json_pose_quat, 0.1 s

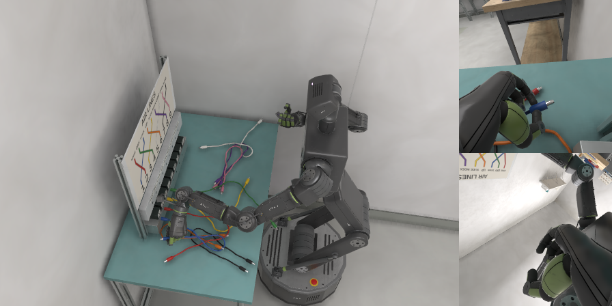R 201 -234 317, 16 10 98, 31 94 -15, 17, tips 17 24 107, 17 69 108, 6 44 74, -10 40 66, -21 39 59. L 628 379 57, 42 17 -89, 35 -94 -1, 2, tips 18 -34 107, 18 -57 109, 7 -45 62, -10 -42 55, -22 -42 51. Base. Camera 179 1235 1746, 12 -63 -77, -99 -17 -2
{"right": {"position": [0.201, -0.234, 0.317], "rotation": [0.982, -0.065, 0.070, -0.165], "gripper": 0.017, "thumb": [0.017, 0.024, 0.107], "index": [0.017, 0.069, 0.108], "middle": [0.006, 0.044, 0.074], "ring": [-0.010, 0.040, 0.066], "little": [-0.021, 0.039, 0.059]}, "left": {"position": [0.628, 0.379, 0.057], "rotation": [0.047, -0.958, -0.170, -0.227], "gripper": 0.002, "thumb": [0.018, -0.034, 0.107], "index": [0.018, -0.057, 0.109], "middle": [0.007, -0.045, 0.062], "ring": [-0.010, -0.042, 0.055], "little": [-0.022, -0.042, 0.051]}, "base": [0.000, 0.000, 0.000]}

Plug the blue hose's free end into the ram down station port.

{"right": {"rotation": [0.982, -0.066, 0.070, -0.165], "gripper": 0.018, "index": [0.017, 0.070, 0.108]}, "left": {"position": [0.627, 0.374, 0.060], "rotation": [0.031, -0.958, -0.165, -0.233], "gripper": 0.000, "thumb": [0.019, -0.048, 0.100], "index": [0.021, -0.044, 0.101], "ring": [-0.011, -0.042, 0.056]}}
